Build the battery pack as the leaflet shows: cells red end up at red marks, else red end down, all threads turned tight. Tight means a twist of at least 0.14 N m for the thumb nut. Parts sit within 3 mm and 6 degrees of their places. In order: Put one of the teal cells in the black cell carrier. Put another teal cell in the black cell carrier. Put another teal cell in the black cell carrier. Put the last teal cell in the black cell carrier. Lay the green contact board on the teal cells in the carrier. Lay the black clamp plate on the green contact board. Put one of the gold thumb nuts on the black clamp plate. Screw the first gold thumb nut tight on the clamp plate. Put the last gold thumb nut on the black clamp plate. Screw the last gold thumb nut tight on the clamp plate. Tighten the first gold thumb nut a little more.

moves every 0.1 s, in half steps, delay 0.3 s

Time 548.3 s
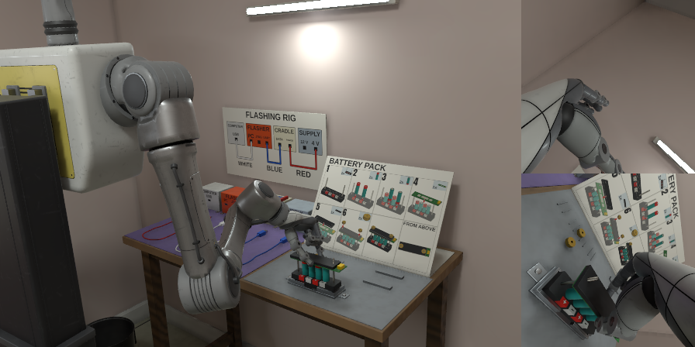C515 R529643551540585467566498575021t514524634i517575635m507548568r489547560e470614466 L393513656592483535539536416104t509510633i525388635m507387635r489387631e297587590

hold
hold
R500500497
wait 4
Rt501513497i501488497
Rt500505499i500495499
Rt500499500i500501500
hold
Rt500499500
Ri500501500
Rt499498500i500502500
R500498497t499496500i500505500
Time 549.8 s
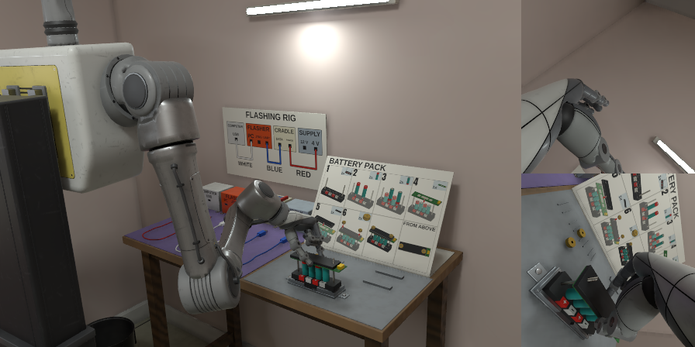C515 R529643551540586467566498575024t514522634i516577635m507548568r489547560e470614466 L394513656592483535539536416104t509510633i525388635m507387635r489387631e297587590

Ri500504500m500500501
Rt500499500m500499506r500498505
Rm500498508
Rm500499508r500499506
Rm500500506r500499506
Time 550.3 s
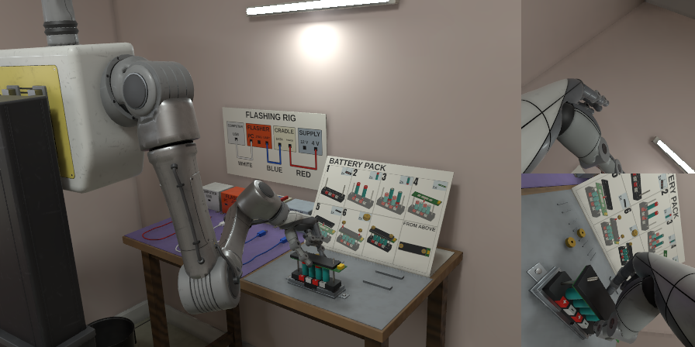C515 R529643551540586467566498575030t513519634i516581635m507548569r489547560e470614466 L394513656592483535539536416104t509510633i525388635m507387635r489387631e297587590

R500494497r500499505
R500486497r500499504
R500476497m500500501
R500468497
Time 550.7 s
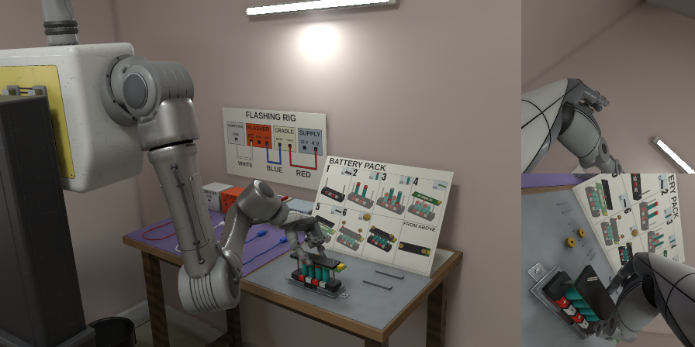C515 R529643551540586467566498575029t513519634i516582635m507547579r489544569e470614466 L394513656592483535539536416104t509510633i525388635m507387635r489387631e297587590

R500470497
R500476497
hold
hold
